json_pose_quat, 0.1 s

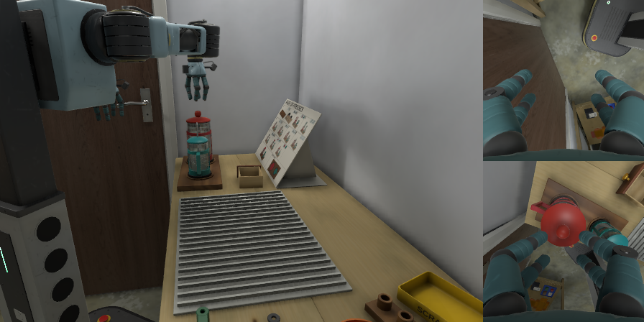R 586 -67 1059, 0 0 -100, -54 -84 0, 39, tips 18 -28 131, 19 27 131, -19 27 131, -19 -27 131. L 383 204 999, 0 0 -100, -97 -26 0, 80, tips 19 48 131, 19 -48 131, -19 -48 131, -19 48 131. Base. Camera -474 -763 1201, 86 40 -32, 42 -91 -1
{"right": {"position": [0.586, -0.067, 1.059], "rotation": [0.000, -0.959, 0.284, -0.001], "gripper": 0.039, "thumb": [0.018, -0.028, 0.131], "index": [0.019, 0.027, 0.131], "middle": [-0.019, 0.027, 0.131], "ring": [-0.019, -0.027, 0.131]}, "left": {"position": [0.383, 0.204, 0.999], "rotation": [0.001, -0.794, 0.608, 0.001], "gripper": 0.080, "thumb": [0.019, 0.048, 0.131], "index": [0.019, -0.048, 0.131], "middle": [-0.019, -0.048, 0.131], "ring": [-0.019, 0.048, 0.131]}, "base": [0.000, 0.000, 0.000]}

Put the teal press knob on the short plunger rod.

{"right": {"position": [0.585, -0.070, 1.074], "gripper": 0.032, "thumb": [0.019, -0.024, 0.131], "index": [0.019, 0.022, 0.131], "middle": [-0.019, 0.022, 0.131], "ring": [-0.019, -0.022, 0.131]}}
